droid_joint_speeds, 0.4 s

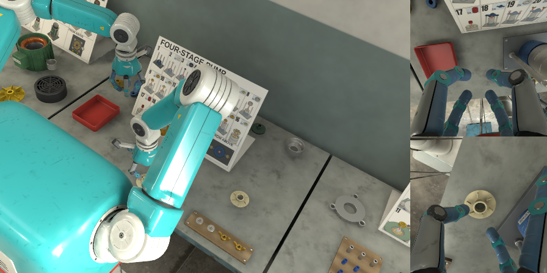R joints 133 27 -124 121 119 -35 107, 324 -64 59, -1 0 -100, 95 -30 -1, 38, tips 0 -26 123, 95 0 110, 0 25 123, -92 0 112. L joints 113 50 -92 97 -65 80 14, 460 128 191, 0 -1 -100, 62 -78 1, 33, tips 0 23 123, 23 0 123, 0 -23 123, -23 0 123. Torso joints 365. Base. Camera -220 -506 1004, 61 30 -74, 56 -82 13

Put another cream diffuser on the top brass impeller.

[0.00, 0.00, 0.00, 0.00, 0.00, 0.00, 0.00, 0.70, 0.000, 0.000, 0.000, 0.000, 0.000, 0.000, 0.000, 0.000, 0.000, 0.000, 0.000, 0.000, -0.27, 0.41, -0.17, 0.13, -0.22, -0.17, -0.52, 0.74, 0.000, 0.000, 0.000, 0.000, 0.000, 0.000, 0.000, 0.000, 0.000, 0.000, 0.000, 0.000, -0.001, 0.000, 0.000, 0.000]
